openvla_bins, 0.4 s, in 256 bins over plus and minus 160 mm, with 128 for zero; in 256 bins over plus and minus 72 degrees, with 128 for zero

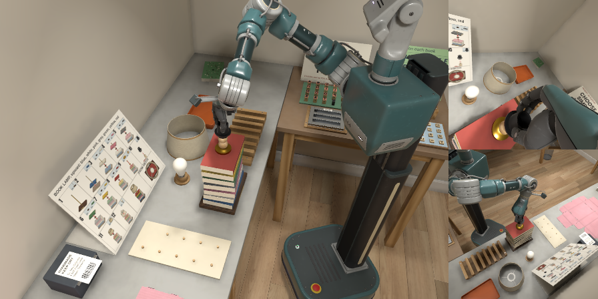R -9 -79 1127, 2 73 69, -23 -66 71, 28, tips 17 25 124, 25 66 125, 6 70 125, -10 43 56, -22 42 51. Base. Camera 1054, -1 -72 -69

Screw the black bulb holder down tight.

128 128 128 128 110 111 82 123 110 133 130 137 131 128 137 131 128 128 128 128 128 128 128 128 128
